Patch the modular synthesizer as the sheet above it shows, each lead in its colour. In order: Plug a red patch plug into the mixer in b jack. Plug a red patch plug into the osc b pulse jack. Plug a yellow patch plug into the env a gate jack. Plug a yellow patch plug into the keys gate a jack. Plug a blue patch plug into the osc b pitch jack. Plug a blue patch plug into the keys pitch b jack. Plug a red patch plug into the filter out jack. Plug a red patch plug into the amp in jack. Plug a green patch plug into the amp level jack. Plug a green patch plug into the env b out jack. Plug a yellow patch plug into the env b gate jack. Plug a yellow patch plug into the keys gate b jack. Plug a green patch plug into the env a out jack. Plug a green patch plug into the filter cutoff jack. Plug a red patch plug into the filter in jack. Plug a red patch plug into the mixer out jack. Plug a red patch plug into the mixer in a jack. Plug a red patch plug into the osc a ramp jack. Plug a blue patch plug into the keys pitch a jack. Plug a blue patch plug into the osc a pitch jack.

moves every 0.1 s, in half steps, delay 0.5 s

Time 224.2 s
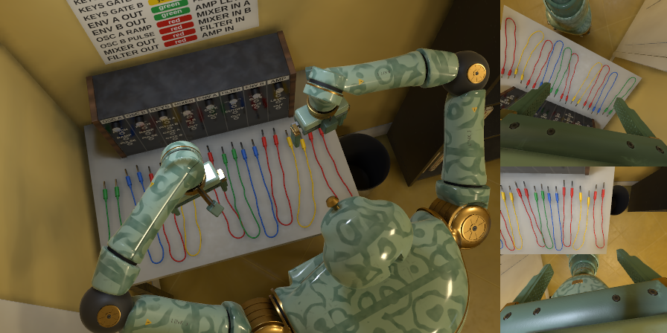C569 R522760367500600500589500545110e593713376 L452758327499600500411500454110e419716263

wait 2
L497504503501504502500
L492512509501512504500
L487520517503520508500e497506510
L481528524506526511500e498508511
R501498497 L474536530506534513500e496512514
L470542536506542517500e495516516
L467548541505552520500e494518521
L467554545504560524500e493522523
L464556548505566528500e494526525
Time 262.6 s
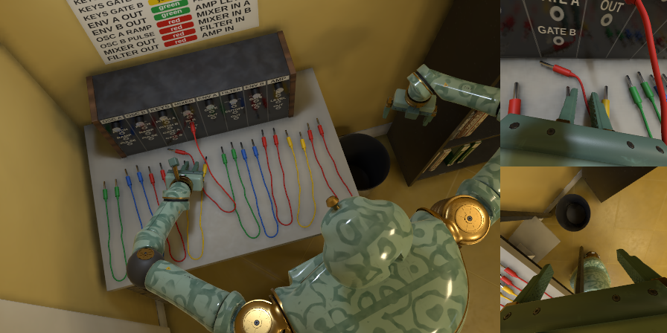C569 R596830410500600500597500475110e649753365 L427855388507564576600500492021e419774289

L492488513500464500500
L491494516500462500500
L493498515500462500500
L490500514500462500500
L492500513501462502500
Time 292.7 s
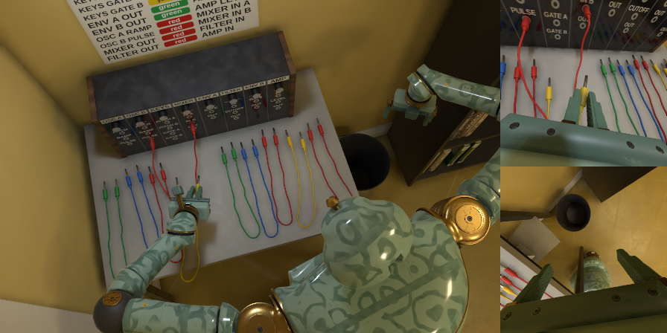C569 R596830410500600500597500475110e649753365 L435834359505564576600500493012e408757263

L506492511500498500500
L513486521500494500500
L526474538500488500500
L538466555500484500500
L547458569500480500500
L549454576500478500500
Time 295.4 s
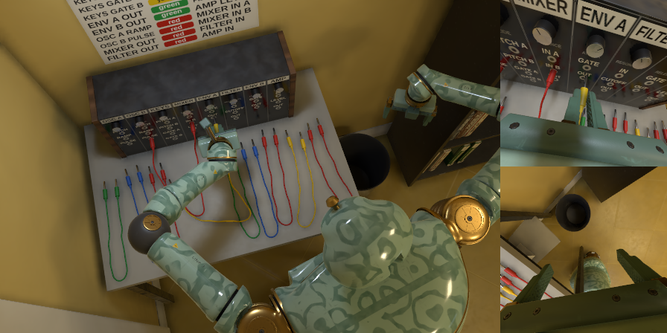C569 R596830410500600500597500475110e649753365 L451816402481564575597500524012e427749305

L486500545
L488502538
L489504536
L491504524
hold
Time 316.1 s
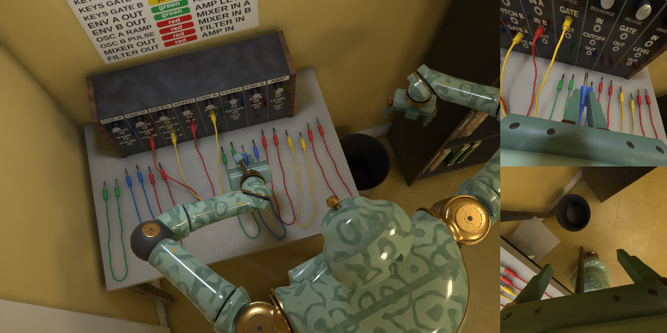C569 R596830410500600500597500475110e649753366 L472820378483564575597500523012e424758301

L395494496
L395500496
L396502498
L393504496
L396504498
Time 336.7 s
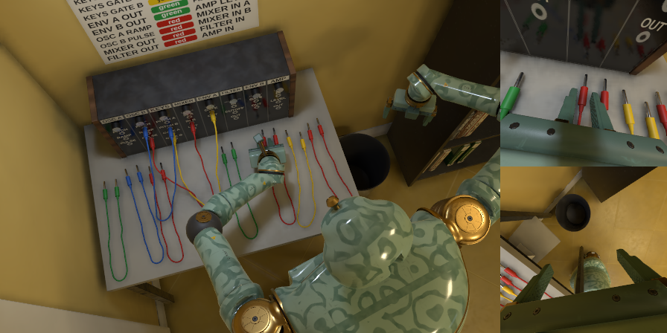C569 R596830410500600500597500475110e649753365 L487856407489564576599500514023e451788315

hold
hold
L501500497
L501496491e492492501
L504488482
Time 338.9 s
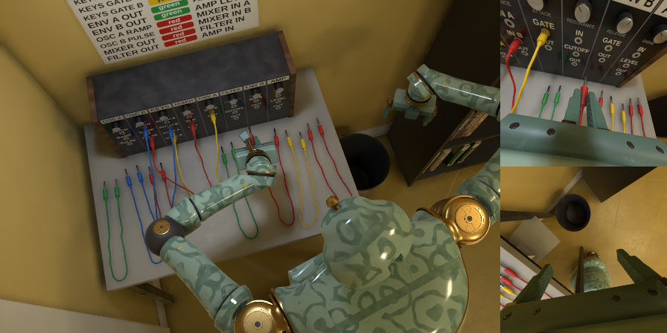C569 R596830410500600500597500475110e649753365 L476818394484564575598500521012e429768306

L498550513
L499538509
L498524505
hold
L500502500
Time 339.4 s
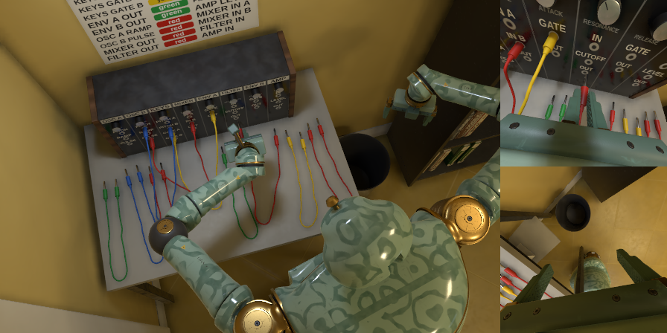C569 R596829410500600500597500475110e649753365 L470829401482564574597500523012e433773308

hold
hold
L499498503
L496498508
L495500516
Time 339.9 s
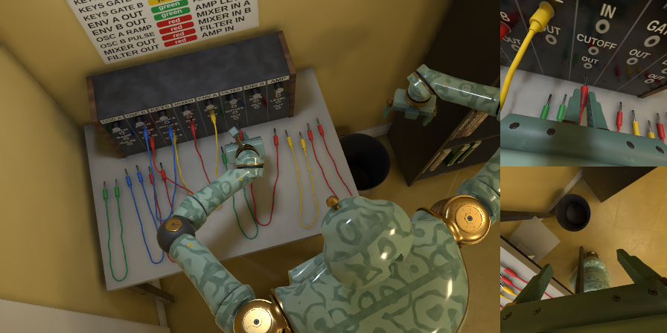C569 R596829410500600500597500475110e649753366 L469836403482564575597500523012e435777309

L494500521
L493500523
L492498526
L493500530
L493500534
L491500535
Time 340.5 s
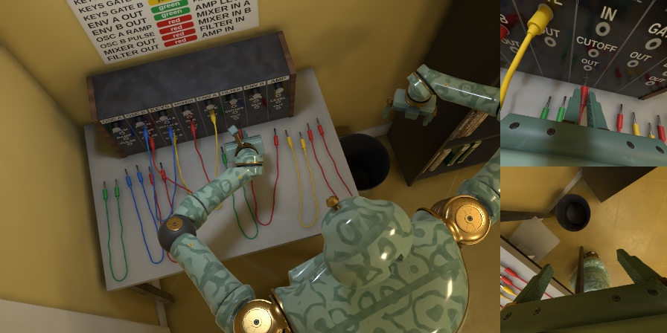C569 R596830410500600500597500475110e649753366 L469836406483564575597500523012e437776310

L491500535
L491500535
L491502530
L493500522
hold
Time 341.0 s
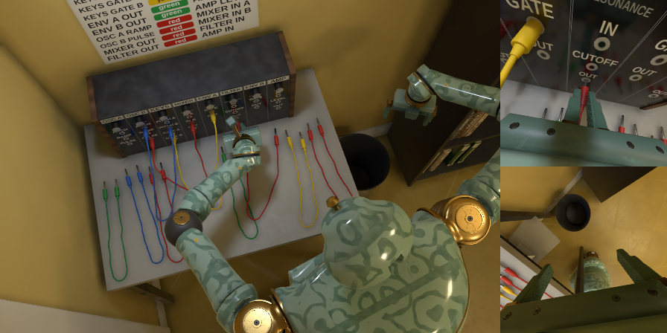C569 R596829410500600500597500475110e649753366 L467836413482564574597500523012e441776314

hold
L494500519
L496500508
L501500496
L502500495
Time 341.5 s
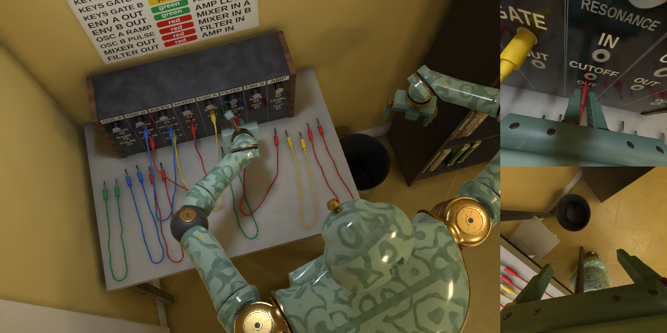C569 R596829409500600500597500475110e649753365 L466836416483565574597500523012e443775316

hold
hold
hold
L501500496502500499511
hold
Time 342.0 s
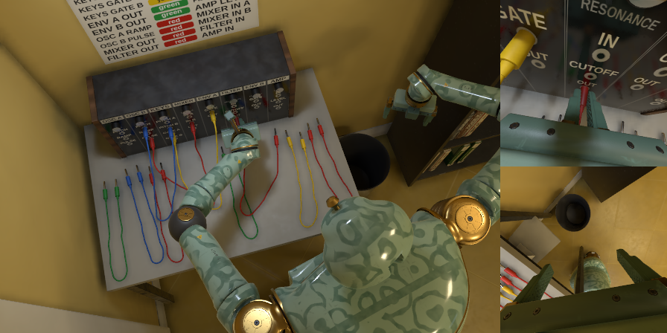C569 R596830411500600500597500475110e649753366 L466836416483564574597500523012e441776315

L501498496
hold
L501498497
L502492493
L504482486
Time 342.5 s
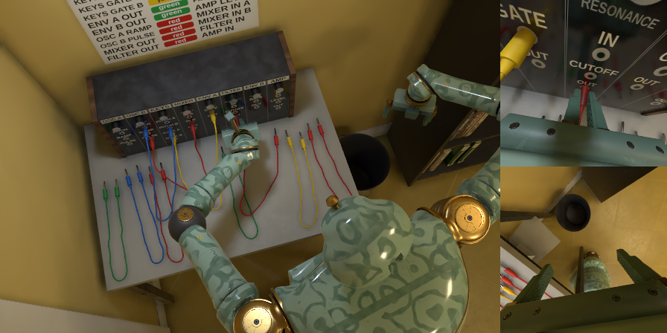C569 R596830410500600500597500475110e649753366 L466836415483564575597500523023e441776315

L507470470
L513460451
L518450430
L522450416
L532462415e465482472
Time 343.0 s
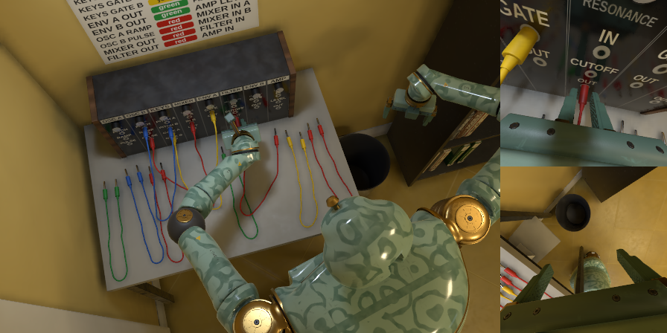C569 R596830410500600500597500475110e649753365 L466835414483564575597499523023e440775314

L546478423498502501500
L564504440498504501500
L581524458500506500500
L591542471500506500500
L590546480500508500500
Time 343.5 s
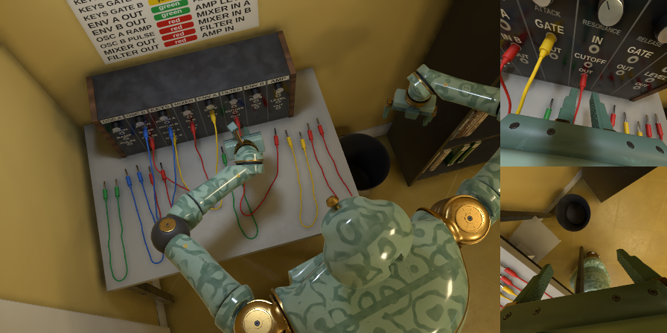C569 R596830410500600500597500475110e649753366 L471825398483564575597499523023e430771306

L577548491
L557542500500504500500
L532530508
L514520510
L503510508500502500500
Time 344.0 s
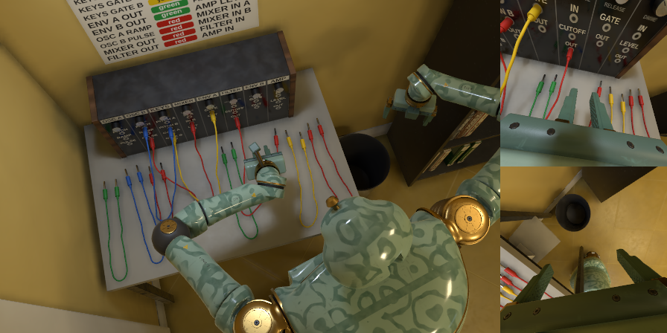C569 R596829410500600500597500475110e649753365 L489829386486564576598500519023e437778310

hold
hold
hold
L498506507500502500500
L497516516500504500500
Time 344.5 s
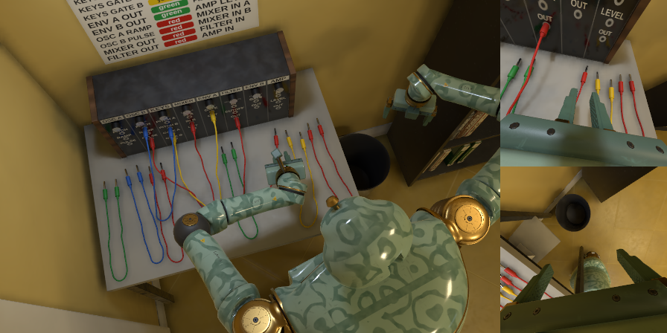C569 R596830410500600500597500475110e649753365 L500838387488564576599500516023e444784313

L493528530500508500500
L493538541499508498500
L492542551500508500500
L492542556500508500500
L493538555
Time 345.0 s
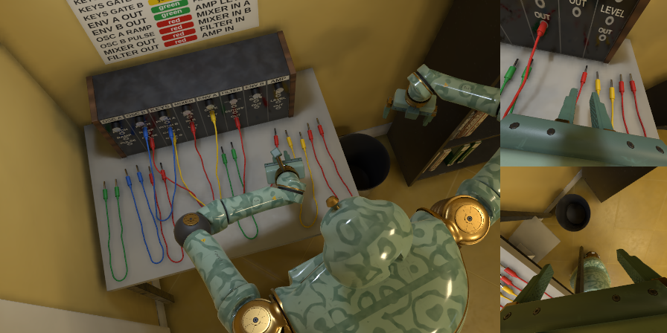C569 R596830410500600500597500475110e649753365 L499840389489564576599500514023e444783313

L495534546
L497530535
L498526524
L501520515
L500514506
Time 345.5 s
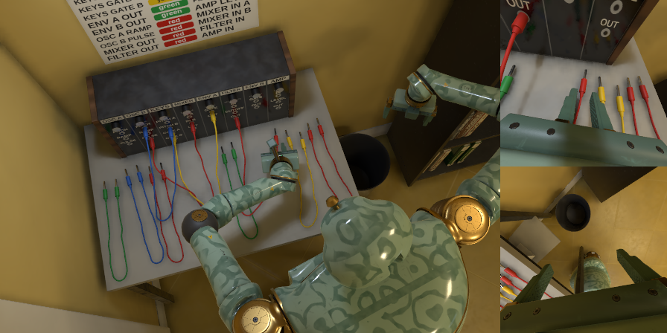C569 R596830410500600500597500475110e649753365 L497850402494564577600500508023e450785317

hold
hold
hold
L499502498498500501477
hold
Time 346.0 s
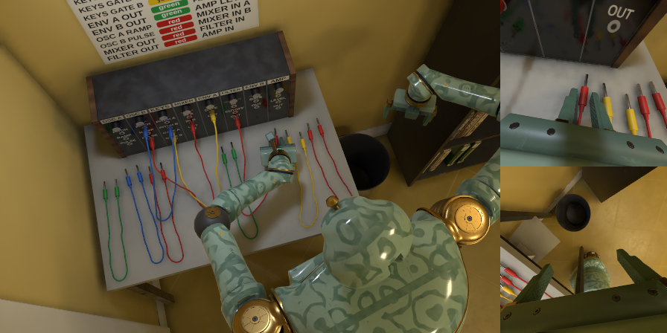C569 R596830410500600500597500475110e649753365 L497856408494564577600500508023e456788318

L504500499499500498500
hold
L502498495
L502492487
L502482474
L502470457
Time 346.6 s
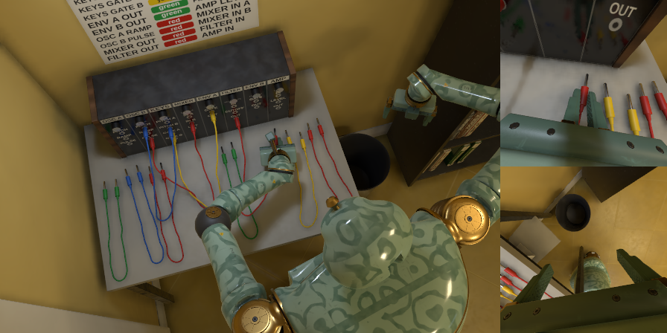C569 R596829410500600500597500475110e649753365 L497856408494564576600501508012e456788318

L503458442
L505444435e453476480
L508430442
L511420464500496500500
L513416495500492500500
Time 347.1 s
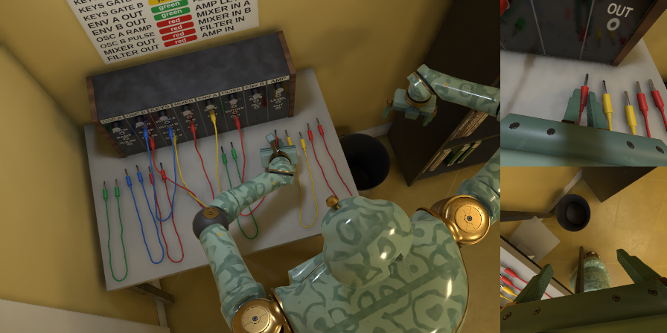C569 R596830410500600500597500475110e649753365 L497854404494564576600500508012e451787317

L516412528501488502500
L520414552501486502500
L520422565500484500500
L514436565500486500500
L507454559500490500500
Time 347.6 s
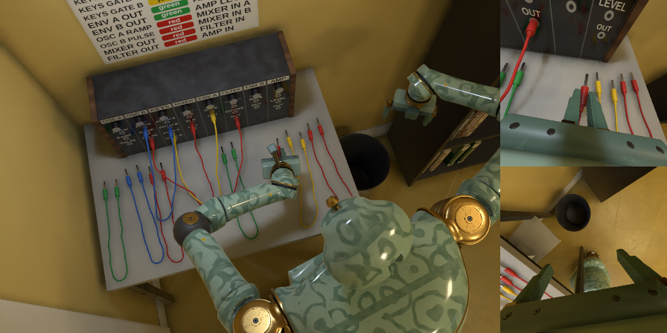C569 R596829410500600500597500475110e649753366 L499837391493564576600499509012e443780314

L501472546
L498488532
L498496518
L498498507
L498498501
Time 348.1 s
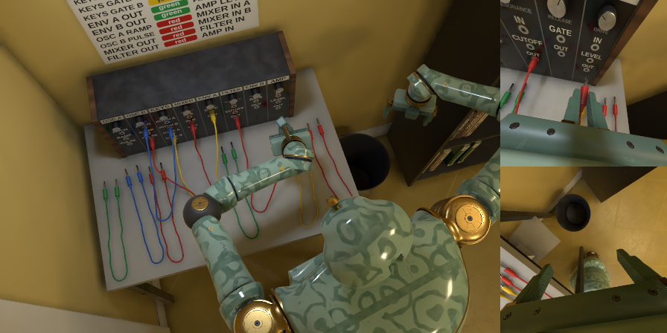C569 R596830410500600500597500475110e649753366 L504818405483564575598500522012e454771324

hold
hold
L499500503
L496500508502498499500
L494500515
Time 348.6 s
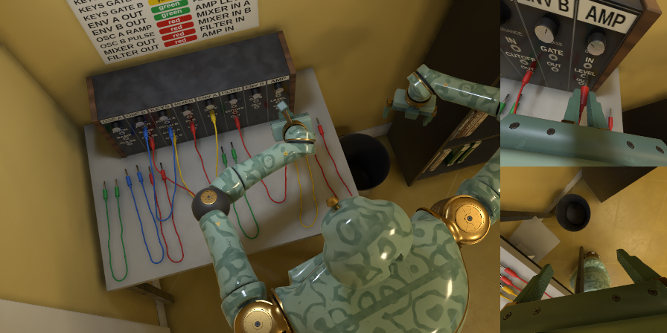C569 R596830410500600500597500475110e649753366 L503816411483564575597500523012e456770325

L494500519500498500500
L493500523500498500500
L494498525
L493498530
L490498533
L489500536
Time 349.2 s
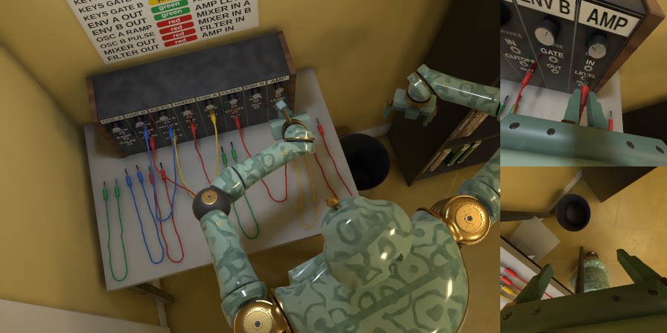C569 R596830410500600500597500475110e649753365 L502816414482564575597500524012e458770326

L489500536
L490500533
L490500527
hold
hold
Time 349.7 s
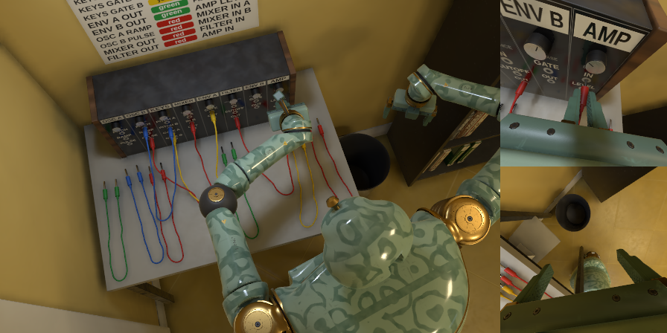C569 R596829410500600500597500475110e649753365 L501816421482564574597499524012e462769327

hold
L492500520505498502500
L494500508
L499500496
L498500494
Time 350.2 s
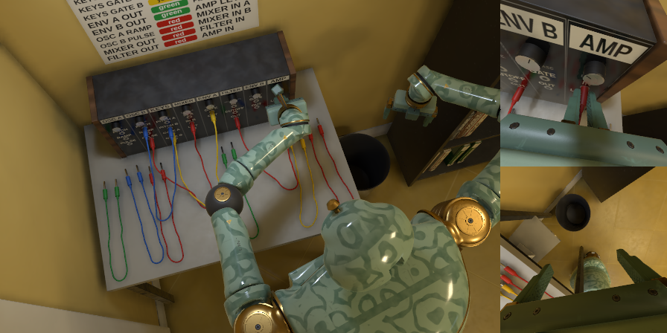C569 R596829409500600500597500475110e649753365 L500816424482565574597500524012e464769328

hold
hold
hold
L501500496500500500511
hold
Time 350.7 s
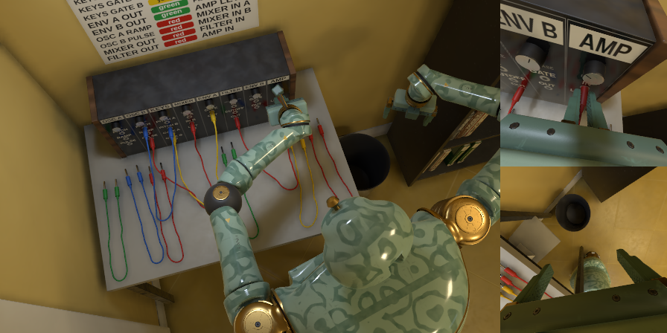C569 R596830411500600500597500475110e649753366 L500816424481564575597500524012e463769328

hold
L499498498
L499498498
L500492494
L504484486
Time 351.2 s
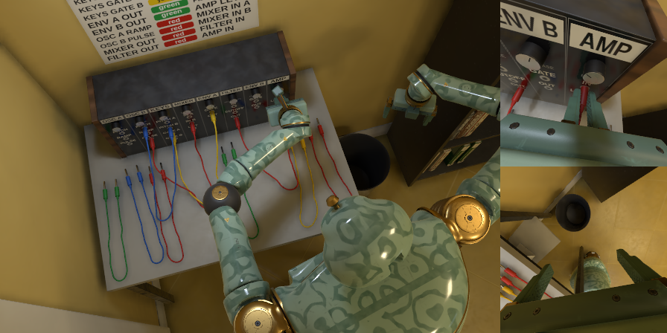C569 R596830410500600500597500475110e649753366 L500816423482564575597500524023e463770327

L507472472
L509464457e470478493
L503464440
L496474427
L482496422
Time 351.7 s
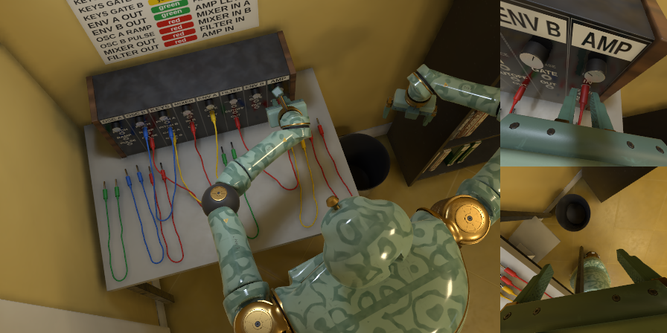C569 R596830410500600500597500475110e649753366 L500815422481564575597500524023e462769327

L466512419500498500500
L451528419
L445536419
L442540418
L442540418
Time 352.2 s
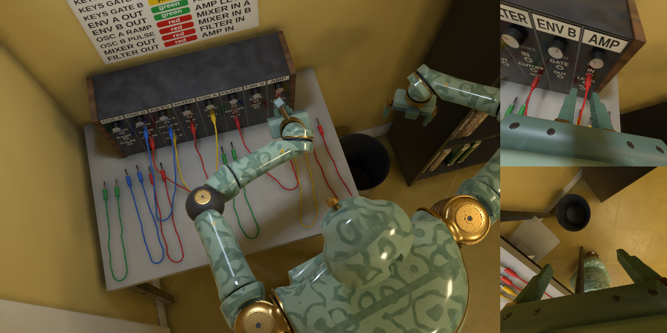C569 R596830410500600500597500475110e649753365 L500808406482563575597500524023e451766323

L443540420
L443540420
L444540424
L448540429e456508433
L457538449
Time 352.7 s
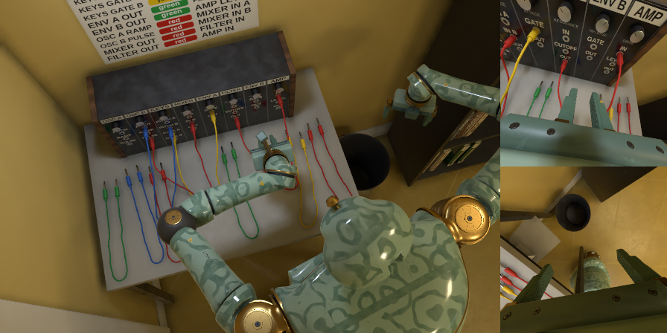C569 R596830410500600500597500475110e649753365 L486817386481563575597500525023e433770310

L466534469498500501500
L478526491
L486516503
L496508506
hold
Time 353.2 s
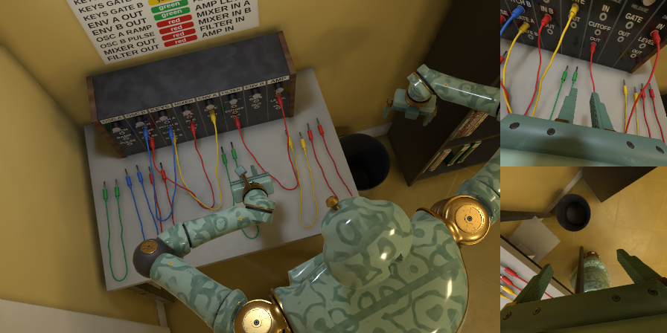C569 R596829410500600500597500475110e649753365 L472827368481563575597500525023e421774293

hold
hold
L498506507
L494516519
L490530533
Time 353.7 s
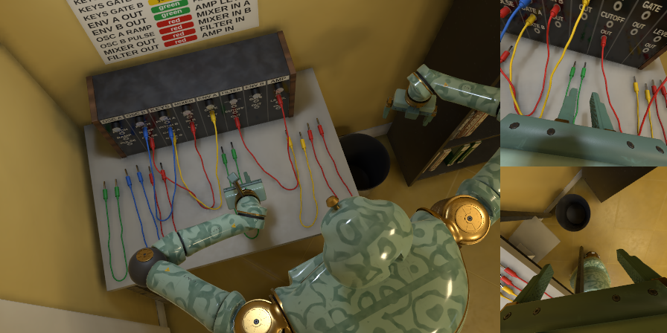C569 R596830410500600500597500475110e649753366 L469832368481564574597500525023e420775290

L486540545500502500500
L483550555500504500500
L483554561
L483550561500504500500
L483544561
L485538556
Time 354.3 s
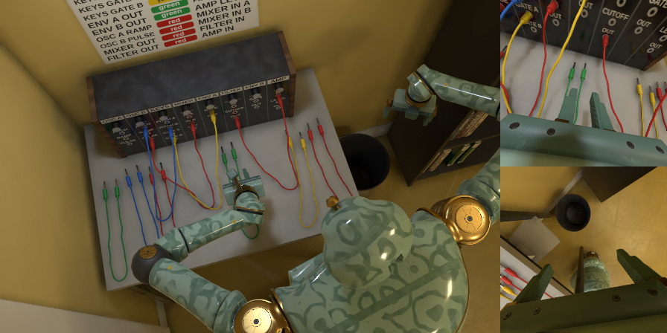C569 R596830410500600500597500475110e649753366 L467837374481564574597500524023e422777293

L489536548
L491532537
L494526525
L496520514
L498514507
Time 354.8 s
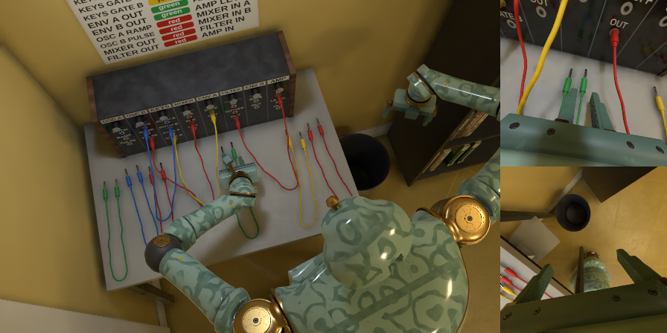C569 R596830410500600500597500475110e649753366 L463850390483564575598500522023e429781300

hold
hold
L500500500499500498477
hold
L500500500500500500500
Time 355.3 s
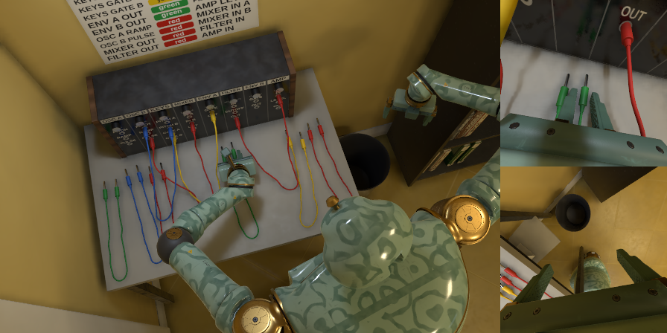C569 R596830410500600500597500475110e649753366 L462856397483564575598500522023e434784304

hold
L501498496
L504492486
L505482473
L511470458
L513456447
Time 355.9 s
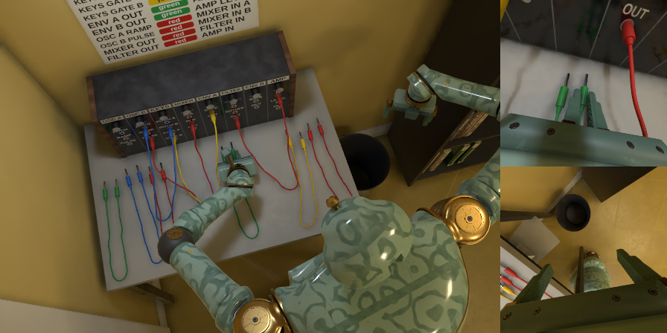C569 R596830410500600500597500475110e649753366 L461856397483564575598500522012e434784304

L515442440e464470470
L512426443
L511412452
L509400465
L505392477
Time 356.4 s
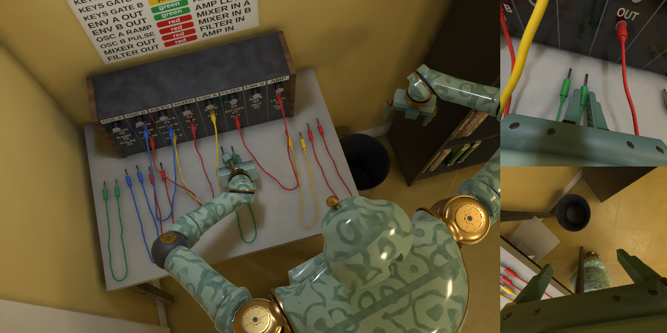C569 R596830410500600500597500475110e649753366 L463851388483564575598500522012e428782299

L501390491
L499388504503500501500
L496394518507500502500
L493408530511500502500
L491426535512500504500
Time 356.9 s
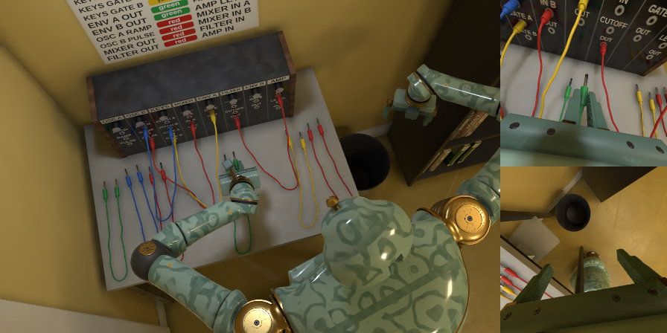C569 R596830410500600500597500475110e649753366 L466828377483564575598500522012e420770293

L491450530511500502500e503474508
L496472520509500501500e502486506
L499488509
hold
hold
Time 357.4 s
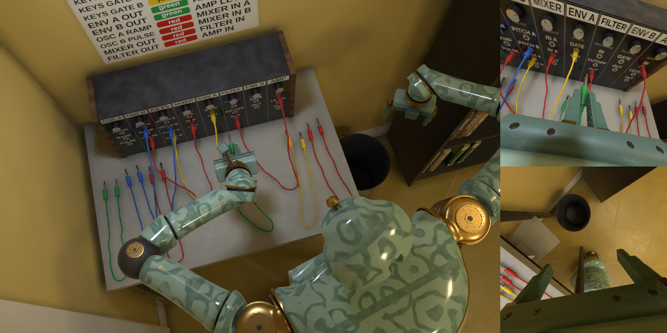C569 R596830410500600500597500475110e649753366 L465803382482559579598500522012e418758293

hold
hold
hold
hold
L511502502
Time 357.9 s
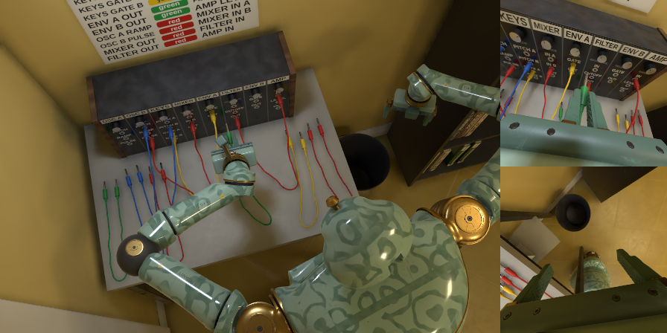C569 R596829410500600500597500475110e649753365 L464800385482556581598500522012e419756294

L526508508
L549516515497500499500
L566522520496500499500
L582526525494500500500
L590528528493498498500
